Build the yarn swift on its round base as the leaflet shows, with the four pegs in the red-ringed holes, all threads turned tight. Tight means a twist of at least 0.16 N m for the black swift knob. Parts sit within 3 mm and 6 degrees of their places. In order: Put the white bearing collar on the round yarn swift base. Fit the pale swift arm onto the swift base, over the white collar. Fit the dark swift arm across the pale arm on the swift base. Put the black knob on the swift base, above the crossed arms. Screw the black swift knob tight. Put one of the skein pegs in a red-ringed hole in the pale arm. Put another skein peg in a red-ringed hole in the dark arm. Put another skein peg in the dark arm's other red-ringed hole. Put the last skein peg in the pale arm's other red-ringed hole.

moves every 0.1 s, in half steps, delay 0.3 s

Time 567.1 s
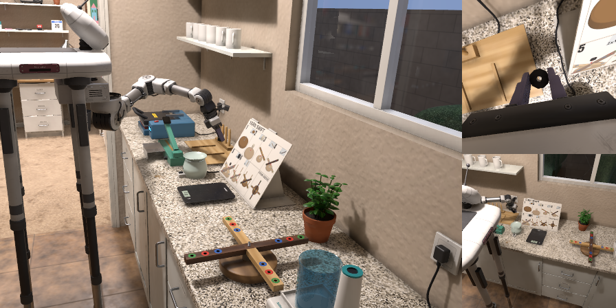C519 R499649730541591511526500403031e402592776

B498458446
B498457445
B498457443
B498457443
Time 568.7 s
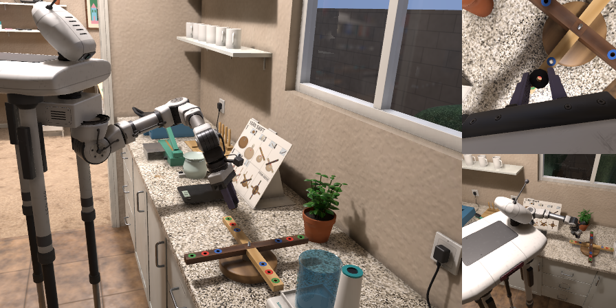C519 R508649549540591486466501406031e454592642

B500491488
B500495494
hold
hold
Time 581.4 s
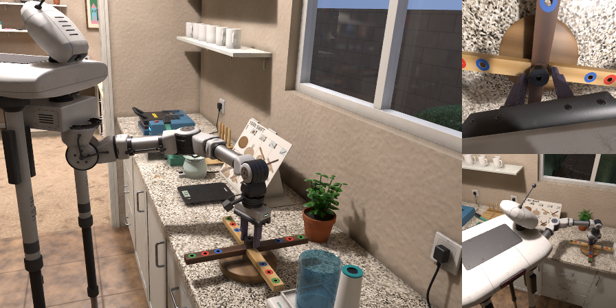C519 R522665524500600501420500560043e468607596

R500500500500392500500
R498502500500392500500
R498500500500392500500
R500498500500392498500
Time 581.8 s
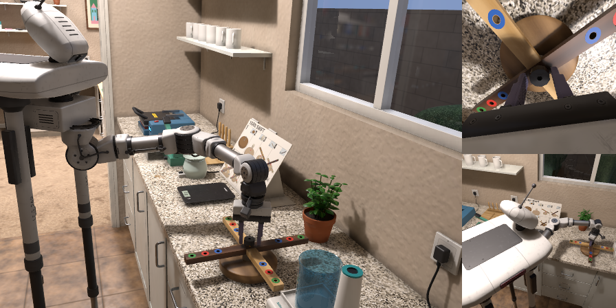C519 R522665524500600500401500484043e468606596

R500500500500392498500
R500500498500394500500e500502500
R500500498500394500500
R500502498500392500500
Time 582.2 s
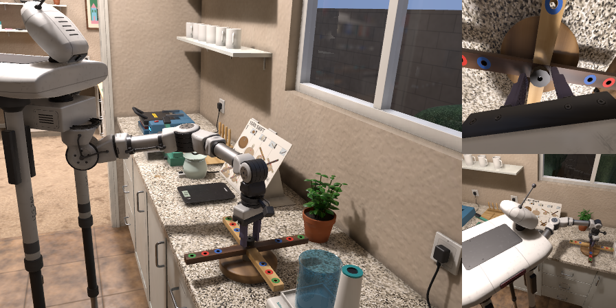C519 R521665524500600500443500418043e467604597

R500500500500392500500
R500500500500392500500
R500500500500392500500
R502500500500392500500
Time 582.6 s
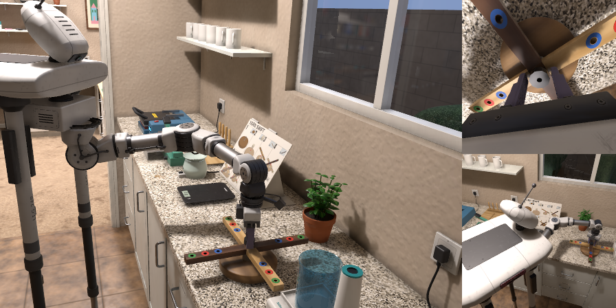C519 R521665524500600500520500402043e467603596

R501498498498394500500
R500498498498394500500
R500500500500392500500
R502500500500392500500
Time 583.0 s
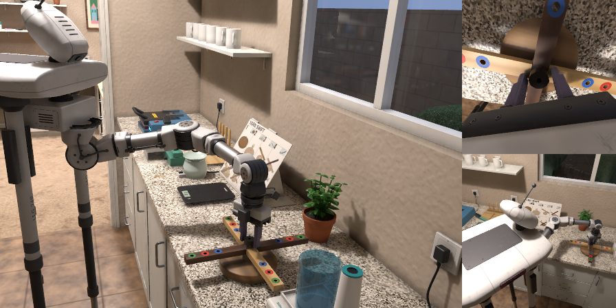C519 R522665524500600500585500447043e467601596

R502500500500416500500
R500500500500460500500
R498500500500490500500
R500500500
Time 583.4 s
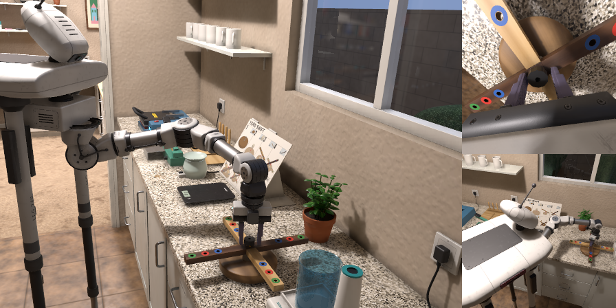C519 R522665524500600500598500518043e467599595

R500500500500500500460
R500500500500500500460
R500500500500500500460
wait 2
R504500501500500500468
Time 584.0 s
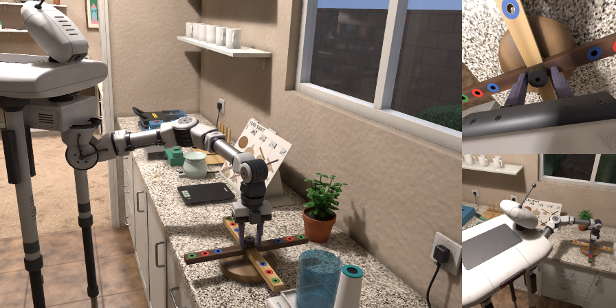C519 R522665524500600500597500523043e467599595

hold
hold
R502500501500524500500
R502500501500568500500
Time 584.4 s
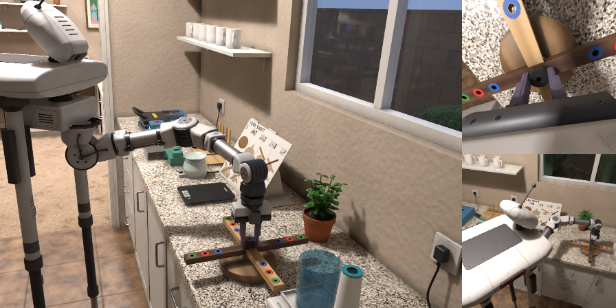C519 R521665524500600500597500523031e467599595

R502500501500598500500
R502500501500608500500
R502500501500608500500
R502502501500608500500
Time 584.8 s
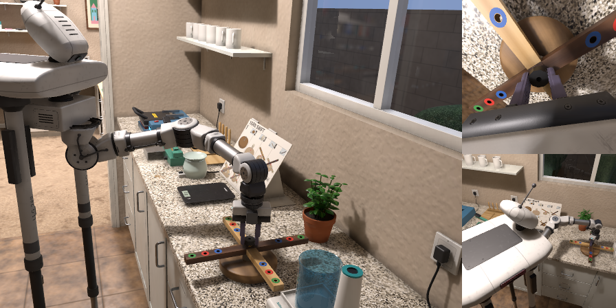C519 R521665524500600500598500480031e467600595

R502502501500608498500
R502502501500610498500
R502502501500610500500
R502502501500608498500
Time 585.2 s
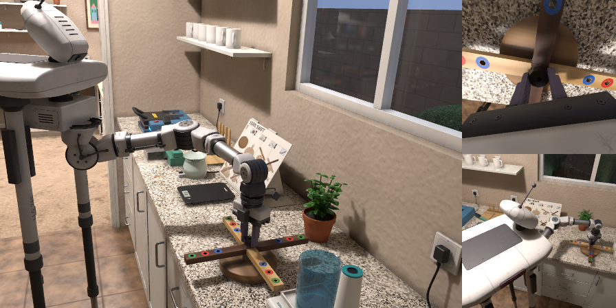C519 R521665524500600500554500416031e467602596

R503502503500608498500
R503502503500608500500
R503502503500608500500
R502502501500606498500
